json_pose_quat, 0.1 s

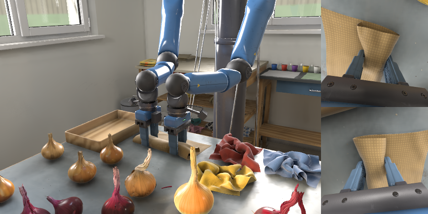R 539 -23 17, 0 0 -100, -100 -1 0, 44. L 538 101 18, 0 0 -100, 100 3 0, 44. Base. Camera 1262 589 452, -75 -58 -31, -60 80 -3
{"right": {"position": [0.539, -0.023, 0.017], "rotation": [0.001, -0.712, 0.702, 0.001], "gripper": 0.044}, "left": {"position": [0.538, 0.101, 0.018], "rotation": [0.001, 0.698, 0.717, 0.002], "gripper": 0.044}, "base": [0.000, 0.000, 0.000]}

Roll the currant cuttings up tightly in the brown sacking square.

{"right": {"position": [0.539, -0.023, 0.016], "gripper": 0.042}, "left": {"position": [0.539, 0.102, 0.017], "rotation": [0.000, 0.697, 0.717, 0.001], "gripper": 0.042}}
